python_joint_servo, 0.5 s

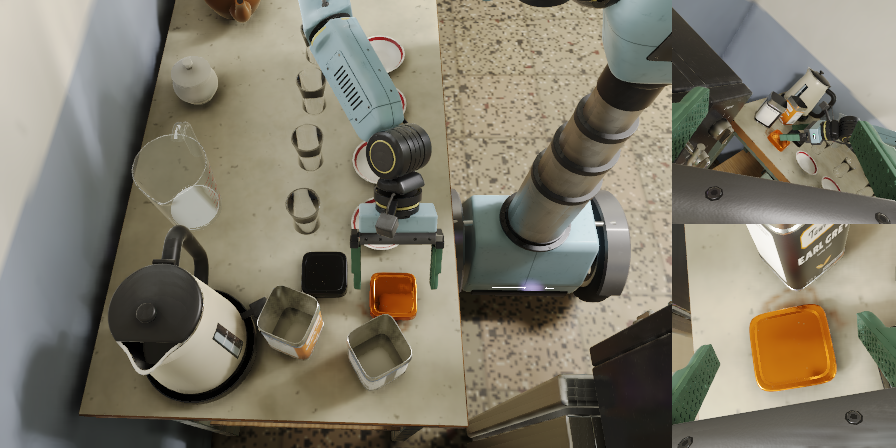R joints 95 98 -117 126 -132 41 46, 393 -440 945, 63 2 -77, 1 -100 -1, 107. L joints 32 35 -10 144 -108 59 31, 364 79 1233, 47 -88 -7, -80 -45 40, 110. Torso joints 319. Camera 667 -494 1711, -43 -5 -90, -3 100 -4
right.servo_j([1.655, 1.704, -2.043, 2.197, -2.311, 0.708, 0.811])
right.gripper.move(0.107)
left.servo_j([0.558, 0.617, -0.183, 2.510, -1.882, 1.030, 0.533])
left.gripper.move(0.110)
torso.move(0.319)

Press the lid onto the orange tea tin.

right.servo_j([1.592, 1.620, -2.126, 2.122, -2.494, 0.610, 0.993])
right.gripper.move(0.097)
